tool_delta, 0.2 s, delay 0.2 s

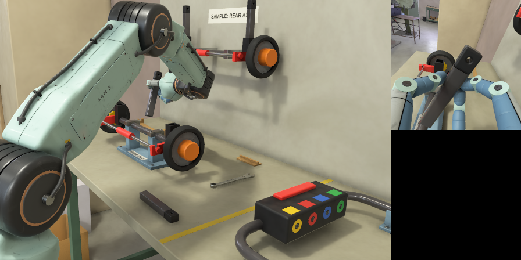R -128 179 1237, -57 19 80, 80 33 50, 17, tips 0 -23 147, 8 11 142, -7 11 142. Base. Camera 422, 1 25 97, 100 -2 0

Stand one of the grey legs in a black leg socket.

R526471574503508484485t500519492i492489494m506487494 B500500500
